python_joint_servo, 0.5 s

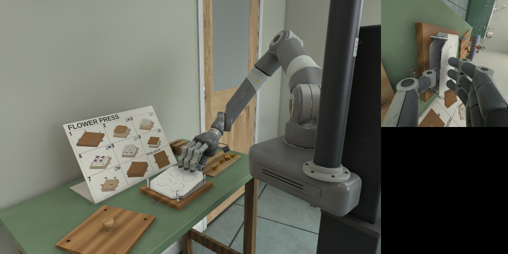R joints 46 59 41 117 11 53 -154, 450 159 860, -20 84 -50, -15 47 87, 12, tips 0 -19 176, 30 16 178, 0 17 178, -30 16 178. Torso joints 753. Base. Camera -293 671 1279, 79 -55 -27, -58 -81 -3
arm.servo_j([0.801, 1.038, 0.719, 2.046, 0.193, 0.924, -2.695])
arm.gripper.move(0.012)
arm.move_thumb(0.000, -0.019, 0.176)
arm.move_index(0.030, 0.016, 0.178)
arm.move_middle(0.000, 0.017, 0.178)
arm.move_ring(-0.030, 0.016, 0.178)
torso.move(0.753)
base.move(0.000, 0.000, 0.000)

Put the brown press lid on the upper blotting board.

arm.servo_j([0.822, 1.035, 0.706, 2.023, 0.155, 0.969, -2.704])
arm.move_thumb(0.000, -0.018, 0.176)
